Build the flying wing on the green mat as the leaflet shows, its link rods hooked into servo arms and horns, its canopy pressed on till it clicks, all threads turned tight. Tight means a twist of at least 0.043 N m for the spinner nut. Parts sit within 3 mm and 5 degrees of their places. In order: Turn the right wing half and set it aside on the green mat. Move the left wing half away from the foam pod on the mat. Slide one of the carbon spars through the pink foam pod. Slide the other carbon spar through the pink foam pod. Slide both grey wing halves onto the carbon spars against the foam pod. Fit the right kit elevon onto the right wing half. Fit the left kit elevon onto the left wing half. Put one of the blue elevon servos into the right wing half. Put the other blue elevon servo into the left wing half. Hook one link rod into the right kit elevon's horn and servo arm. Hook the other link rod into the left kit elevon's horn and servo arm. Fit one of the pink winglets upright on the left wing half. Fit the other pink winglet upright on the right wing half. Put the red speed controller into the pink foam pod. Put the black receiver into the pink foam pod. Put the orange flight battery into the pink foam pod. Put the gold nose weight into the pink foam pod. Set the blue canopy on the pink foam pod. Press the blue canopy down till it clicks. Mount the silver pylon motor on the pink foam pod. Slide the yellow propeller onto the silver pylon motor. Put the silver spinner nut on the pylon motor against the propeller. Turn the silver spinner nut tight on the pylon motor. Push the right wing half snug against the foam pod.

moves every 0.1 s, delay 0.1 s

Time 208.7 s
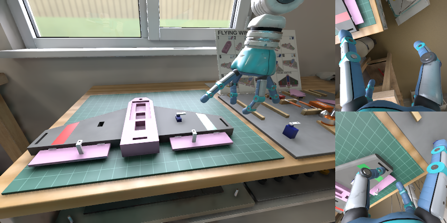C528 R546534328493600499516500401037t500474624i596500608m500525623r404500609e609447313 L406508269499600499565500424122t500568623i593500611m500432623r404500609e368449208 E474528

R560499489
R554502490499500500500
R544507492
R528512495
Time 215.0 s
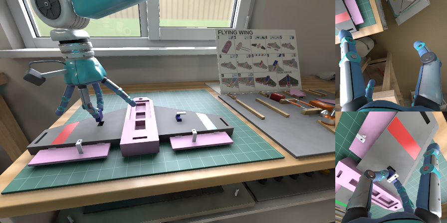C528 R454539329507600501484500599020t500484623i590500614m500517622r410500613e520468316 L406507269499600499565500424122t500568623i593500611m500432623r404500609e368449208 E474528

R501509499
R501508499
R501507499
R500504500
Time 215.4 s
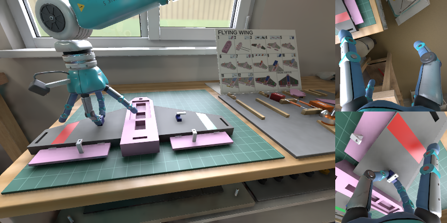C528 R454544329507600501485500599020t500484623i590500614m500517622r410500613e520471316 L406507269499600499565500424122t500568623i593500611m500432623r404500609e368449208 E474528

hold
hold
hold
Ri502500499m500499500
Rt500499500i501500500m500499500
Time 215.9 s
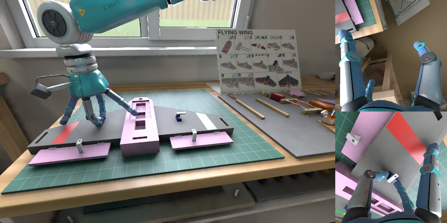C528 R454545329507600501485500599020t500484623i590500614m500517622r410500613e519471316 L406507269499600499565500424122t500568623i593500611m500432623r404500609e368449208 E474528

Rt500498500m500502500
Rt500497500m500503500
hold
Rm500501500
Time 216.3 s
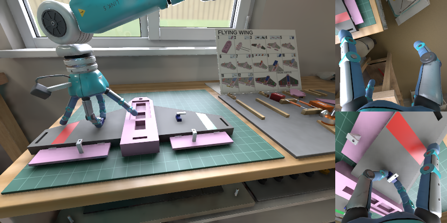C528 R454545329507600501485500599023t500482623i589500614m500519623r410500613e519471316 L406507269499600499565500424122t500568623i593500611m500432623r404500609e368449208 E474528

R501493499
R500483499i501500499
R506477500500503500500t500498500i504500497r497500498
R517477502500507500500m500501500r496500497e519480511
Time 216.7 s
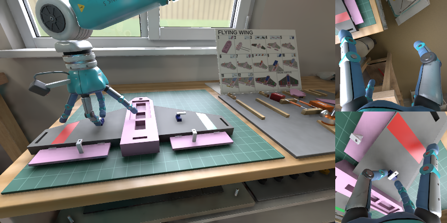C528 R454542329507600501485500599026t500481623i589500615m500520623r410500613e520470316 L406507269499600499565500424122t500568623i593500611m500432623r404500609e368449208 E474528

R524483504501510501500i506500495r496500496e523481514
R522491504501509501500r497500497
R515497501500506500500i503500497
R507498500i503500497r498500498
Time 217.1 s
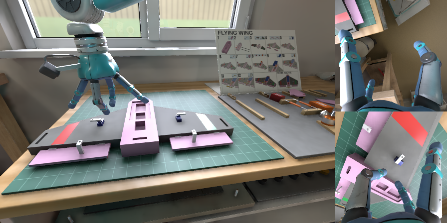C528 R462536330506600501497499600028t500479623i592500612m500521623r407500611e528463321 L406508269499600499565500424122t500568623i593500611m500432623r404500609e368449208 E474528

Rr498500498
Ri504500496
Rr498500498
Rt500497501i503500497m500503501r499500499
R500499499t500485504i498500501m500515504r503500502
Rt500470505i490500507m500533505r510500507
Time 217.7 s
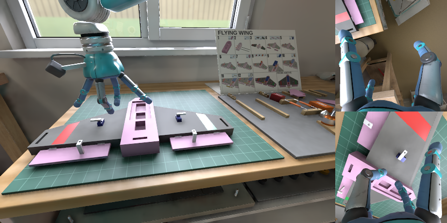C528 R464536331507600501499499600030t500478623i592500612m500521623r409500613e530462322 L406508269499600499565500424122t500568623i593500611m500432623r404500609e368449208 E474528

Rt500457500i484500509m500544500r515500508
Rt500466497i486500507m500538496r513500506
Rt500478495i492500503r508500503
Ri498500500r502500500
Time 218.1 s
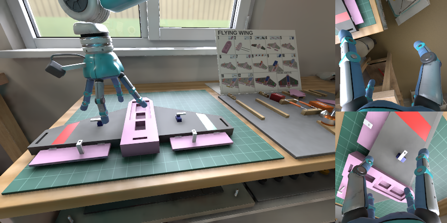C528 R464536331507600501499499600112t500437626i575500623m500562626r425500623e530462322 L406508269499600499565500424122t500568623i593500611m500432623r404500609e368449208 E474528

Ri502500498r499500498
Ri503500497r497500497
Rr496500497
R507498501500503500500t500510500i494500497m500492500r505500497
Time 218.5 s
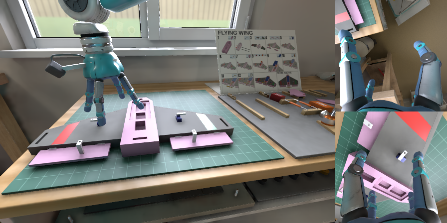C528 R464536331507600501499499600126t500428623i570500626m500572623r430500626e530462322 L406508269499600499565500424122t500568623i593500611m500432623r404500609e368449208 E474528

R519497503501508500500t500513500i491500498m500488500r509500498
R534497506501515500500t500512500i490500499m500489500r509500499
R548496509501521501500t500508499i489500499m500490499r510500499
R558496511501525501500t500506500i488500500m500489500r511500500
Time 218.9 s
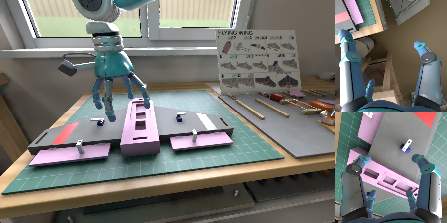C528 R472535332507600501511498599108t500440623i561500623m500561624r438500623e537460325 L406508269499600499565500424122t500568623i593500611m500432623r404500609e368449208 E474528

R563495512501527501500t500505500i488500500m500489500r512500500
R564495512501527501500t500505500i488500500m500488500r512500500e558486503
R565496512501527501500t500506500i488500500m500488500r512500500e559485497
R565496512501528501500t500507500i488500500m500488500r512500500
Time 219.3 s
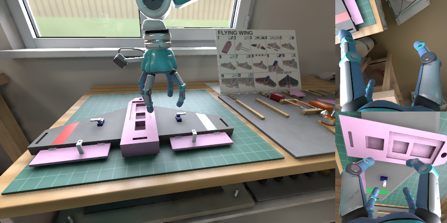C528 R498534338505600501549497587089t500447623i548500623m500549623r451500623e563454329 L406508269499600499565500424122t500568623i593500611m500432623r404500609e368449208 E474528

R565496513501528500500t500508500i488500500m500488500r512500500
R564496513501528500500t500509500i488500500m500488500r512500500
R564497512501528501500t500509500i488500500m500488500r512500500
R564497513501527501500t500512500i488500500m500487500r512500500
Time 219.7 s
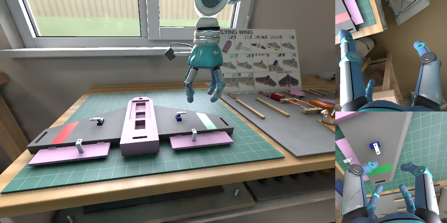C528 R526533344504600501580497560065t500456623i534500623m500535623r465500623e588450324 L406507269499600499565500424122t500568623i593500611m500432623r404500609e368449208 E474528

R565496513500527500500t500512500i488500500m500487500r512500500e544494475
R565497513500528500500t500512500i495500500m500494500r506500500
R564497513501528501500t500513500i494500500m500494500r506500500
R564498512500527501500t500508500i498500499m500497499r502500499
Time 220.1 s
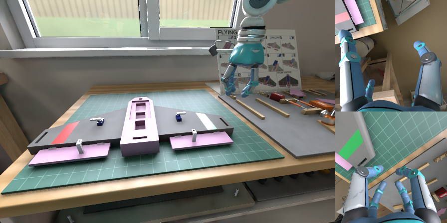C528 R554532351502600500598498521038t500470623i521500623m500522624r478500624e608449314 L406507269499600499565500424122t500568623i593500611m500432623r404500609e368449208 E474528

R564497513500527500500t500501499i494500498m500493498r506500498
R564498513500528500500t500504500i499500500m500498500r502500500
R565498512501528500500t500503499i497500499m500497499r503500499
R562499512501526500500
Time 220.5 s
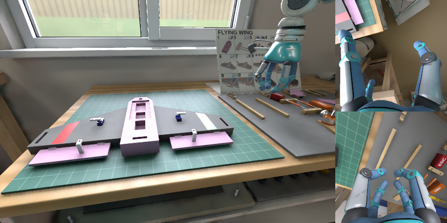C528 R582532357501600499598499480026t500477623i517500622m500517623r482500622e621449303 L406507269499600499565500424122t500568623i593500611m500432623r404500609e368449208 E474528

R558500511500524501500t500502500i501500500m500501500r500500501
R546507509500520501500t500502500i499500500m500498500r502500500
R530517506500513500500t500501500
R516523503500507499500i501500501m500502501r499500500
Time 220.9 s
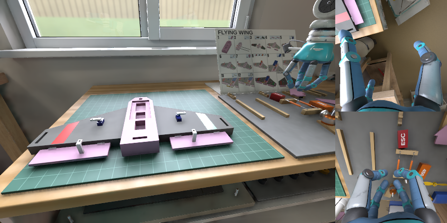C528 R606533362499600500584500446022t500481623i517500622m500516622r483500623e625450298 L406507269499600499565500424122t500568623i593500611m500432623r404500609e368449208 E474528

R506523501t500500501e494504509
R501517499
hold
R500501499
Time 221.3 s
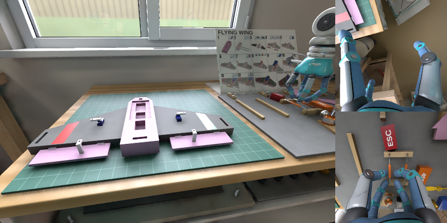C528 R610543363500600500581500441023t500482623i518500623m500518623r482500623e623452301 L406507269499600499565500424122t500568623i593500611m500432623r404500609e368449208 E474528

hold
hold
R499504500
R499509500
R499510500499500500500
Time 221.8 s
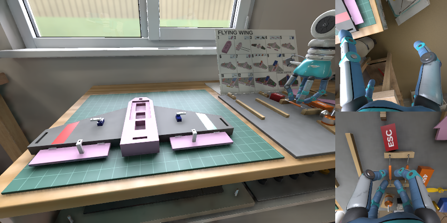C528 R610544363500600500581500441023t500482624i518500623m500518623r482500623e623453302 L406507269499600499565500424122t500568623i593500611m500432623r404500609e368449208 E474528

R499507500
R499504499
hold
hold
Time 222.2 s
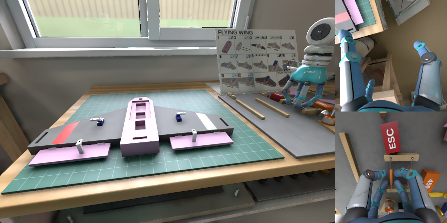C528 R609548363500600499581499441023t500482624i518500623m500518623r482500623e622454304 L406507269499600499565500424122t500568623i593500611m500432623r404500609e368449208 E474528

Rt500505500i496500500m500495500r504500500
Rt500506500i495500500
Rt500506500i495500500m500494500r505500500
Rt500506500i495500500m500494500r505500500
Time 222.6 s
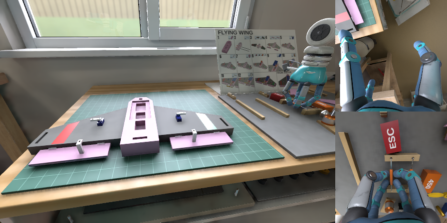C528 R609548363500600499581499441015t500486624i515500623m500515624r485500623e622454304 L406507269499600499565500424122t500568623i593500611m500432623r404500609e368449208 E474528

Rt500506500i495500500m500494500r505500500
Rt500501499i499500500m500499499r505500500
Rm500499499
R501499500t500507497i493500497m500492496r505500497
Ri492500496
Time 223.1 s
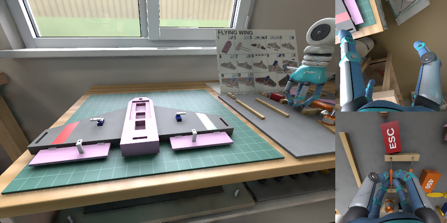C528 R609548363500600499581499441011t500488624i513500624m500513624r489500624e622454304 L406507269499600499565500424122t500568623i593500611m500432623r404500609e368449208 E474528

Rt500506498
Ri494500497
hold
hold
R500497499
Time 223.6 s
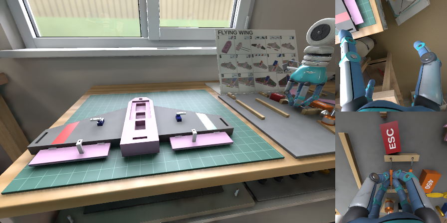C528 R609548363500600499581499441008t500490624i511500623m500511624r489500623e622454304 L406507269499600499565500424122t500568623i593500611m500432623r404500609e368449208 E474528

R500494499
R500491500
R500488500
R500482499
